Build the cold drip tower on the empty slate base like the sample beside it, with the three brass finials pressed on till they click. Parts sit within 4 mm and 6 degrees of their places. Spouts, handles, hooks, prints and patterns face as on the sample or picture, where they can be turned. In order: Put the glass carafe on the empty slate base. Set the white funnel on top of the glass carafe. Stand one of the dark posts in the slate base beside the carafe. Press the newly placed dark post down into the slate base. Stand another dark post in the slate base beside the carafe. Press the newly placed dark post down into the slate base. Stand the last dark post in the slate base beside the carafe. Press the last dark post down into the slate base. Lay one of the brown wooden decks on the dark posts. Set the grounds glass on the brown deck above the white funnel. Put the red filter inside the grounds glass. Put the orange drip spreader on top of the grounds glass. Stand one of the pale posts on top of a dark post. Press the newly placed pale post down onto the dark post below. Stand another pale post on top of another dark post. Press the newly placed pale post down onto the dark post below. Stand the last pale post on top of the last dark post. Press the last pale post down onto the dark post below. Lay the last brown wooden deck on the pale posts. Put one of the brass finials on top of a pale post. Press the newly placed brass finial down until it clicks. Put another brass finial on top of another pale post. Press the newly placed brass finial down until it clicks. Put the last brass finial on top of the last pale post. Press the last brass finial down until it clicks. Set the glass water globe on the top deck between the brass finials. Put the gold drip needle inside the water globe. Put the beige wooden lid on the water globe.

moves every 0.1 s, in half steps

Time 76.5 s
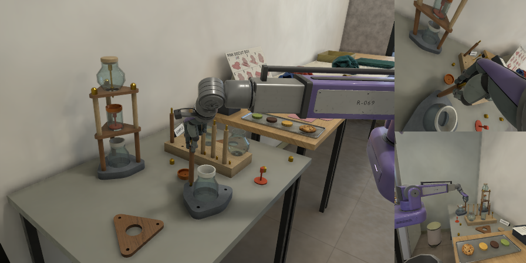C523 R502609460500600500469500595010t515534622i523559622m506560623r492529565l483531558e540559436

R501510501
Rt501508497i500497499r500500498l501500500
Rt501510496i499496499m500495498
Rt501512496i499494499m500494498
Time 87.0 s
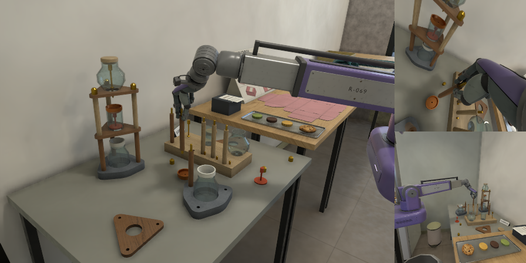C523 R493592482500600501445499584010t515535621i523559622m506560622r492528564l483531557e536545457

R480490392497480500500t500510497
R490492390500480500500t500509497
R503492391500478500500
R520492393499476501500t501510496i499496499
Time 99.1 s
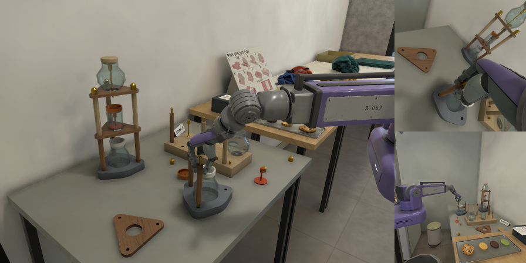C523 R508612432500600500415500553009t515535622i523558622m506559622r492530565l483531558e559561424

Rt502516494l500500499
Rt502515495m500493497r500499498
Rt502513496i499495499m500494498
Rt501511496i499496499m500496498l501500500
R501502499t501510497
Rt501508497i499497499m500497499
R500502497
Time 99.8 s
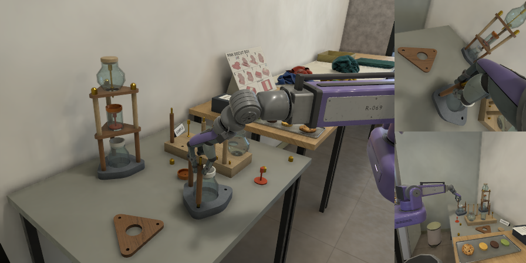C523 R508612431500600500415500553010t515535622i523558622m507560622r492529564l483531557e559561424

R500502497
Rt501509497m500496499
Rt501511497i499496499
hold
Rm499496498
Rt501510497
Rt501509497
Ri499497499
hold
Ri499496499
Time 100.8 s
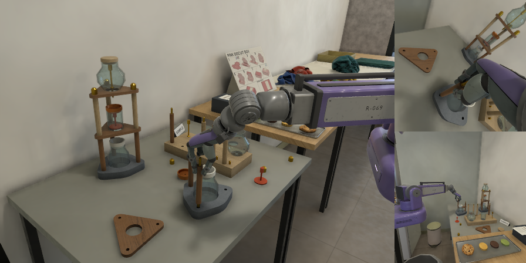C523 R508612431500600500415500553010t515535622i523559622m506560622r492529564l483531557e559561423

R501500501
Rt502510497
R501498501
R503496503t501510496
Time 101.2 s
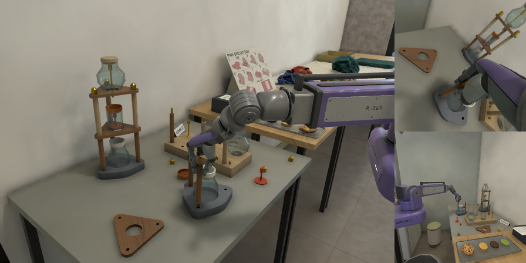C523 R508612431500600500415500553010t515535622i523559622m506560622r492529564l483531557e559561423

Rt501509497m500497499
R501496501t500507498i500497500m501498500
Rl501500501
Rm500497499
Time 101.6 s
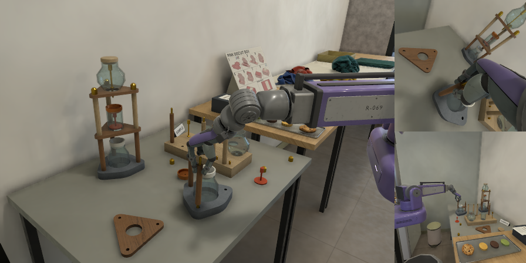C523 R508611431500600500415500553010t515535622i523559622m507561623r492529564l483531557e559561423

Rt501506498r499501500l501500502
Ri499498499
Rt501505499r499501501l501500503
Rm500498499
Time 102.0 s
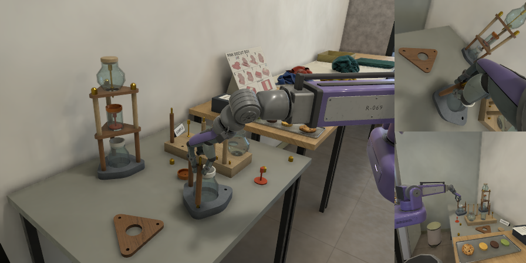C523 R508611431500600500415500553010t515534622i523559622m506560623r492529565l483531558e559561423

Rr500500501l501500503
Rt500505498i500498500
R503498503
R503498506
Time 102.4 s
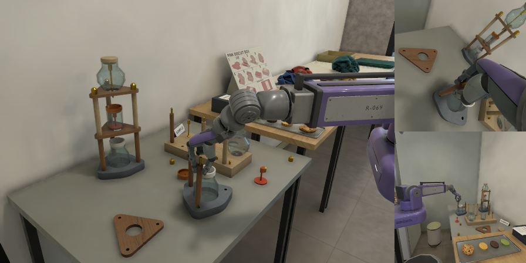C523 R508611431500600500415500553011t515534622i523559622m506560623r492529567l483530560e559561423

R505498507r499500500
R505498507t501506498m500497499r499500499
R504498504t501507498r500500498
Rr500500497l501500500
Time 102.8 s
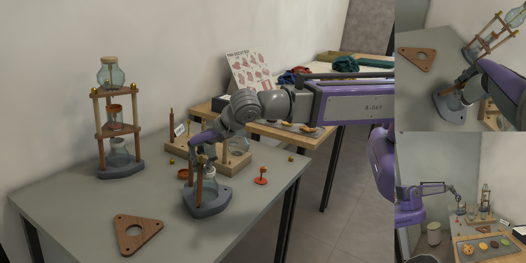C523 R509611432500600500415500553010t515534622i524559622m506560623r492529568l483530560e559561424

Ri499497499l501500499
hold
hold
Rt501509497i499495499m500495498r500500498
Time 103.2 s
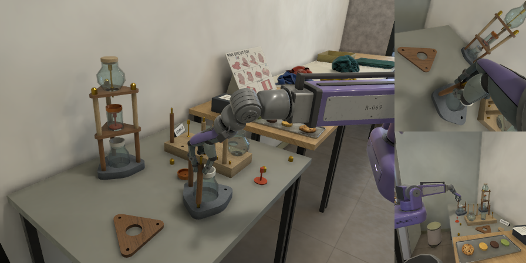C523 R509611432500600500415500553010t515535622i523559622m506561623r492529566l483530559e559561424

Rt501512496i499494499m500494498r500500497l501501499
hold
Rt501511496
Rt501508497i499496499m500496498
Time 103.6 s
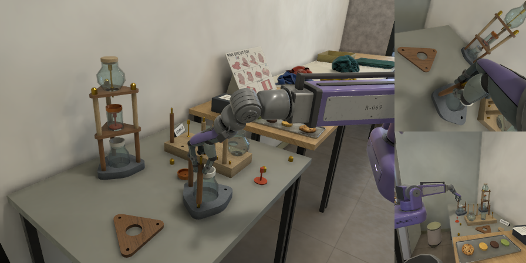C523 R509611432500600500415500553010t515535622i523559622m506560623r492529564l483531557e559561424

Rt501507497i499497499
Rt500506498m500497499
R503500503i500498499
R503502503t501507498i500497499
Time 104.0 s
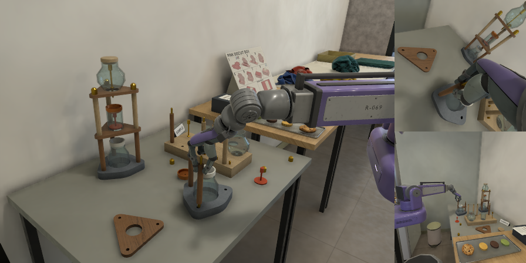C523 R509611432500600500415500553010t515534622i523559622m506560623r492529564l483531557e559561424

hold
R501502501
Rt501510497i499495499m500495498
R501502501t501512495i499494498m500493497
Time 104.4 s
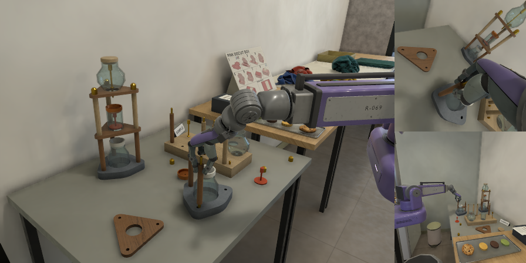C523 R509612432500600500415500553010t515535622i524559622m506560623r492529564l483531557e559561424

Rt501515495i498492498m499492497
Rt501516494
Rt502517493i498491497m499491496
R500502503t502515494i499492498m500492496
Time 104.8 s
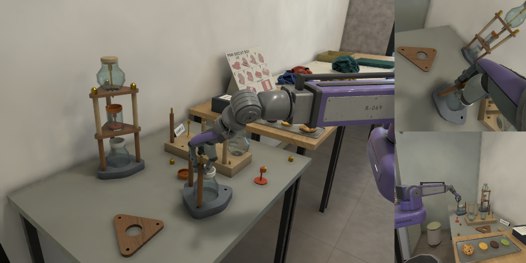C523 R509612432500600500415500553009t515536621i523559622m506560623r492529564l483531557e559561424

Rt502513495i499493498m500493497
R501502501
Rt501512496i499494499m500494498
R501502501t501510497i499495499m500495498
Rt501509497i499496499
R500496500t501508497m500496498
R500492500i499497499
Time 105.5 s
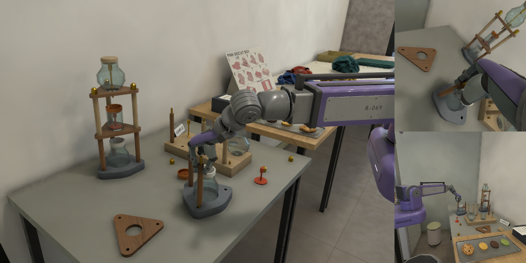C523 R509612432500600500415500553010t515535622i523558622m506560623r492529564l483531557e559561424

R496492499503500497500t501506498i499498499m500497499
R494494497504500496500
R496496496r499500499l501500501
hold
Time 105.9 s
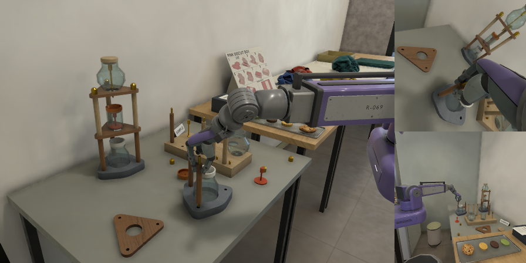C523 R508611431502600502415501553010t515534622i523559622m506560623r492529564l483531557e557560423

Rt500507498
Ri500497499
hold
hold
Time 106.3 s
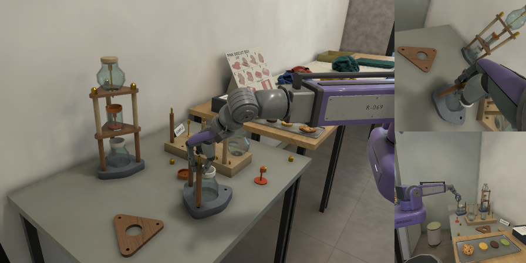C523 R508611431502600502415501553010t515535622i524559622m506560623r492529564l483531557e557560423

Rt501510497i499495499m500495498
Rt501511496i499494498m500494497
Rt501511496l501500500
R500498503r500500498
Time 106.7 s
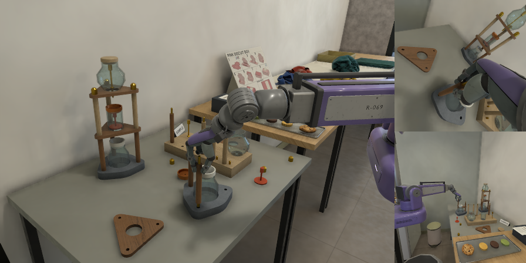C523 R508611431502600502415501553009t515535622i524559622m506560623r492529564l483531557e557560423

R502498504
R502500504
R502504504
R501508501
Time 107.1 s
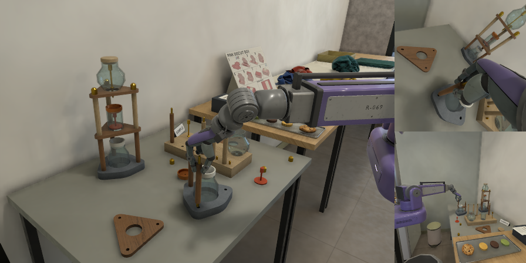C523 R508611431502600502415501553009t515535622i524559622m506560622r492529564l483531557e557561423

R501510501
hold
R501506501t501513495i498493498m500493497
Rt502515494i498492498m500492497
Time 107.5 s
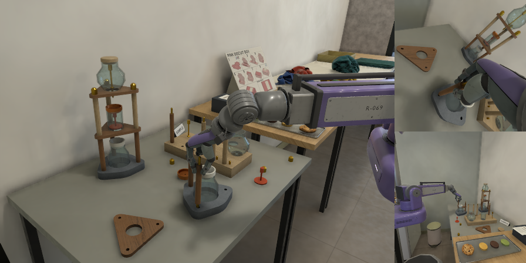C523 R508612431502600502415501553009t515535621i523559622m506560622r492529564l483531557e557561423

Rt502517493i498491498
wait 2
Rt502516494i499492498
Rt502514495i499494498m499493497
Rt501513496m499494498
R501504501t501511496i499495498m500495498
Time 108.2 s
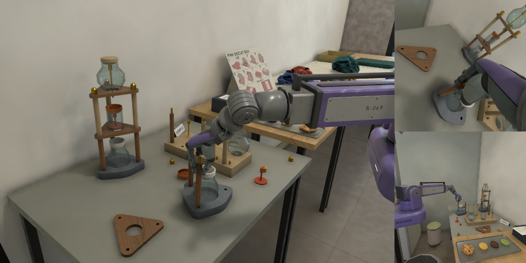C523 R508612431502600502415500553009t515535621i523558622m506559622r492529564l483531557e557561423

R501496501t501510497i499496499
R499490501500500497500m500496499
R489488503498500490500t501510497
R479492505496500480500t501506498i499499499m500498499
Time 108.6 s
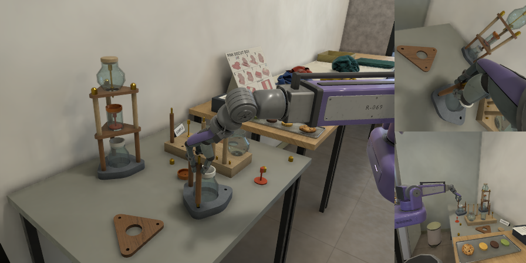C523 R507611431505600502415503553010t515535622i523558622m506560623r492529564l483531557e555560423

R471496508492500473500t501505499r499500500l501500502
R465500511489500471500
R464504516487500469500t500506498m500497499r499500501l501500503
R464508516487500469500t500507497i500497499l501500502
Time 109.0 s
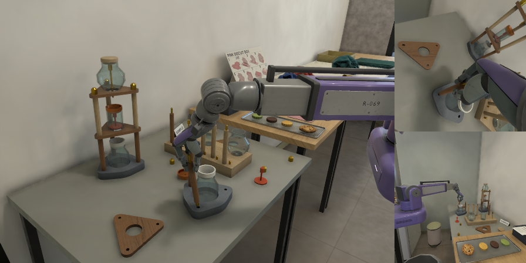C523 R501611433524597495418523552011t515534622i523559622m506560623r492529565l483531558e539556427

R471508514490500472500r500500499l501500501
R478506509492500479500t501507498i499496499m500496499r500500498
R488504508495500487500t501510497i499494499m500494498l501500499
Rt501511496i499493498m500493497r500500498
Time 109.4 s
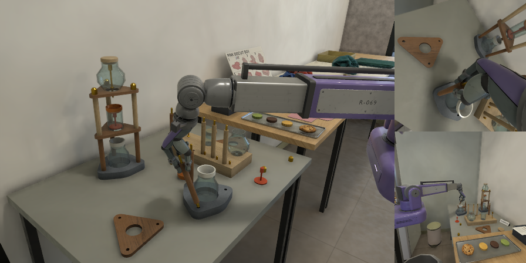C523 R497613435539592489422538550010t515535622i523559622m506560623r492529565l483531558e526556431

R501498501r500500498
Rt501510497i499495499m500495498
hold
Rt501511496m499494498
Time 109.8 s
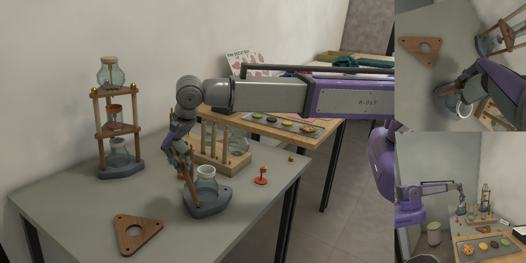C523 R496613435539592489423539550010t516535622i524559622m507560623r492529564l483531557e526556431

Rt501510497m499495498
Rt500508497i499497499m500496498
Rt500506498
Rt500505499i499498500m500497499l501500501
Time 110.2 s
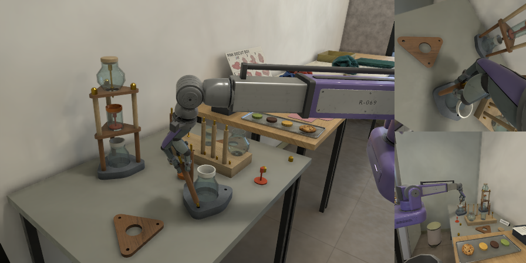C523 R496613435539592489422539550010t515535622i523559622m507560623r492529564l483531557e526556431

R504500504500498500500m500498499r499501500l501500502
R506502505r499500501l501500503
R504504504i500499500
R501504501t500505498r500500501l501501503
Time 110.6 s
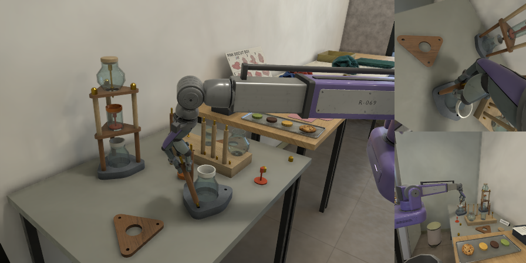C523 R497613436539592490422539549011t515534622i523559622m507561623r492529566l483530559e526557432

R499504501
R497502503t500504498r500500501
R494500503l501500502
R494498503t501506498i499497499m500497499r499500499l501500501
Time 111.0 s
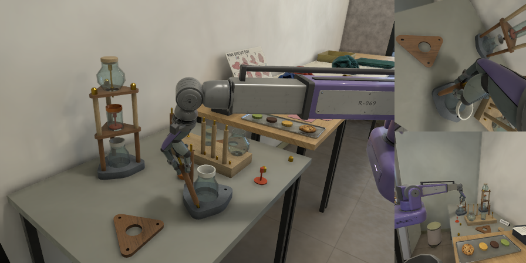C523 R496614436539592490422539549011t515534622i524559622m507561623r492529568l483531561e525558432

R496500504t501507498m500496499r499500497l501500499
R499500504t501508497i499496499m500495498l500500498
Rt501511496i499494498m499494497r500500496
Rt501512496m499493497r500500496l501500498
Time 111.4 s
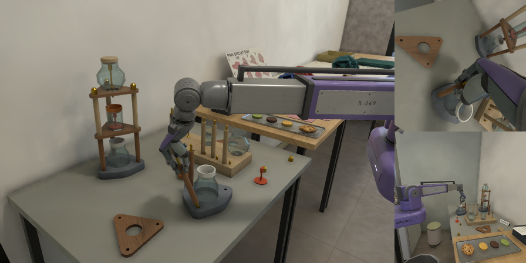C523 R495615436539592490422539549010t516535621i523559622m506560623r492529566l482531559e525558432

hold
hold
Rt501511496
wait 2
R508496497503500508500
R517492494506500514500
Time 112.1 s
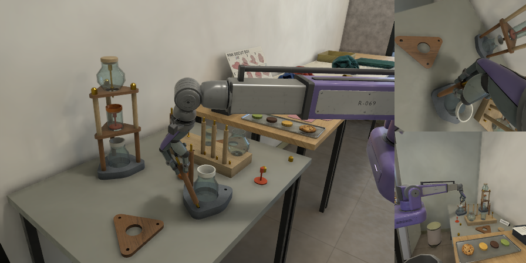C523 R495615436538592490422537550009t516536621i523559622m506560623r492529564l483531557e526558432

R527490492508500518500
R529490492508500521500
R531490490508500524500
R531492490508500524500
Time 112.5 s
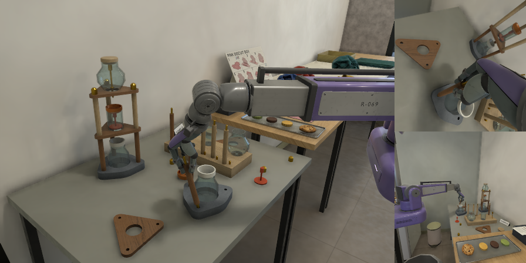C523 R500613434524597496417523551009t516536621i523559622m506560623r492529564l483531557e538558428

R531494490508500524500
R531494490509500522500
R529496492508500521500t500512496i499493499
R525498493508500518500t500511497
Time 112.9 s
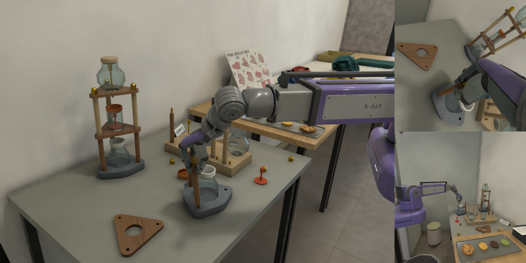C523 R505612432509600502415507552009t516536621i524559622m506560623r492529564l483531557e551560424

R517502496503500511500t500510496
R510504495t500511496
R506506500
R506506500
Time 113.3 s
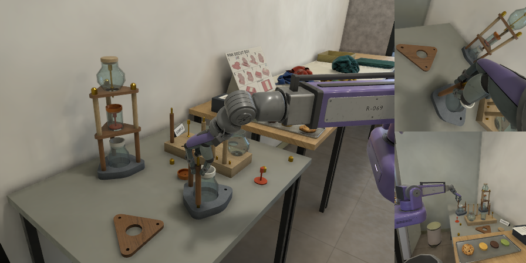C523 R507612431504600504415501552009t515535622i524558622m506560622r492529564l483531557e556562422

Rt500510496i499495498m500495498
Rt500510497i499496499
Rt500509497m500496499
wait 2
R500502500
R500500497t500507498i499497499m500497499
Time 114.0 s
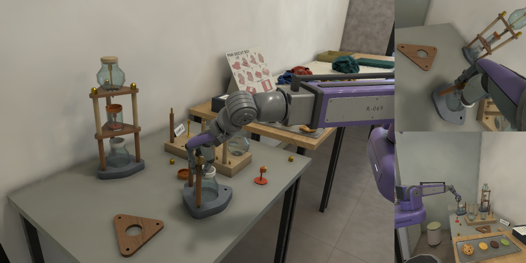C523 R508612431504600504415501552009t515535622i523558622m506560623r492529564l483531557e556562422

Rt500502500i500499500m500499500r500500499
Rt500499500i500501500m500501500r500500499l501500500
Rr499500500l499500500
Ri500501500r499500500l500500501
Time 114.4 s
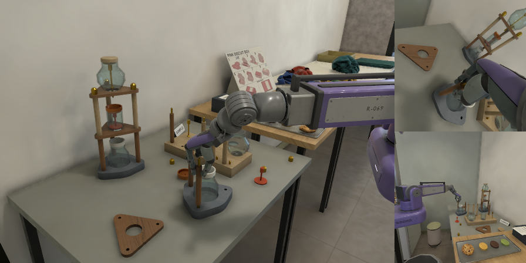C523 R507613430504600504415502552012t515533622i523559622m506561623r492529564l482531557e556562422

Rt500499500m500501500r500500501l501500500
Rt500497500i500503501m500503500r501500500l501500500
Rt500494500i500507501m500506500r500500503l501500504
Rt500496500m500504500r499501507l500499506
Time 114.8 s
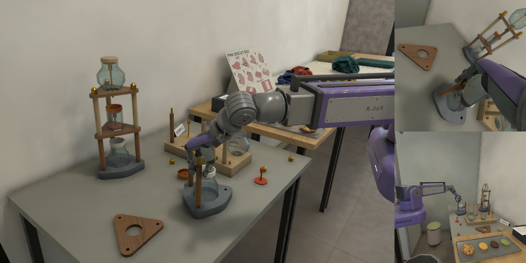C523 R507613431504600504415502552021t515529622i523564623m506565623r492529567l483530559e556562422

Ri500504500r499501505l500501507
Ri500501500m500501500r500500503l500501504
Rr500501503l500502505
Rr500501503
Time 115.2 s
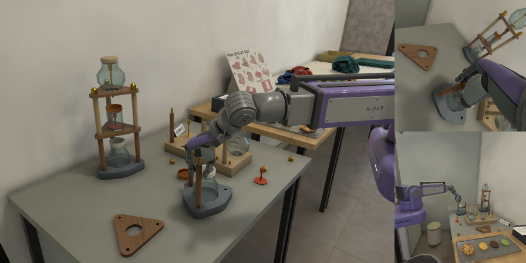C523 R507613431504600504415502552024t515528622i523566623m506567623r492530573l482531565e556562422

Rr500501503l500502504
Rt500501500r499501503l500501502
Rr499501503l500501502
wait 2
R501486501t500497500i500503500m500503500
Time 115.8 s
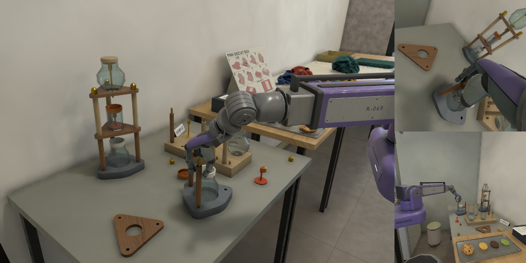C523 R507613431504600504415502552023t515528622i523567623m506567623r491532578l482533569e556562422

R501474501t500493500i500507500m500506500
R501454501t500490500i500510500m500509500
R501442501
R506438500500502500500
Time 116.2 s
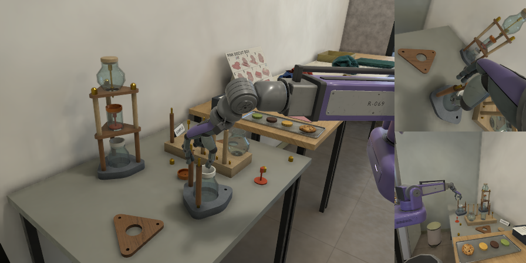C523 R507603431504600503415502552042t515519622i524576623m506576623r491532578l482533569e556555422

R510444498499504501500
R521464495499512504500
R532482492496520507500
R536496490495524506500
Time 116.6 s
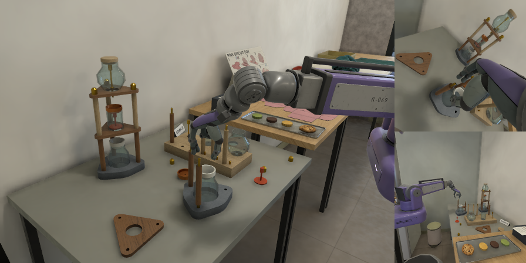C523 R512597429501600501420500560044t515518622i524577623m506577623r491532578l482533569e559550420

R531500490496520504500
R518500495
R508500500499504501500
R501506501
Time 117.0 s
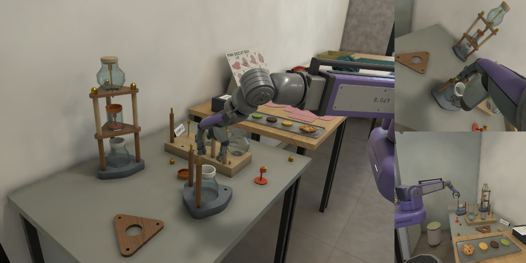C523 R515598428499600500425500566044t515518622i524577623m506577623r491532578l482533569e563550418

R501514501500500500500
R501520501
R501522501
R500524503
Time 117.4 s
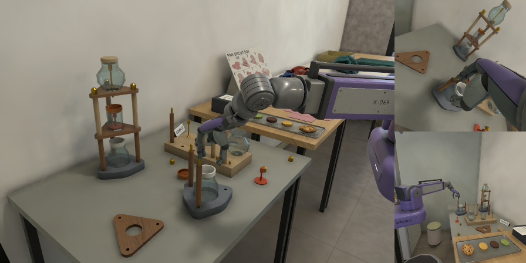C523 R515601428499600500425499566043t515518622i523576623m506577623r491532578l482533569e563552418

R500532503
R500532503
R503530503
R501522501
